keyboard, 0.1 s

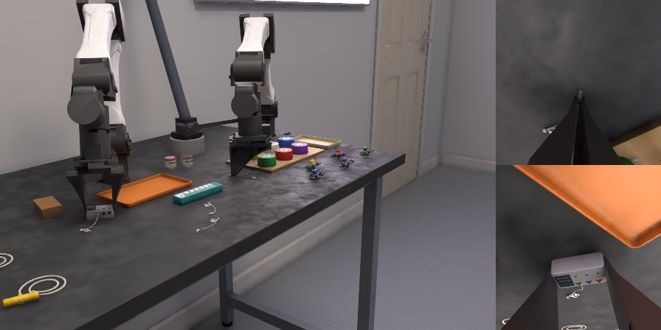R -299 349 922, 6 93 -36, 98 2 21, 49. L -41 353 1164, 2 100 -6, 0 6 100, 4. Camera 1165, 0 28 96, 100 2 0

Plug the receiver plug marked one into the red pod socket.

R> r4 w3 i1 x5 L> r4 w2 i1 x4
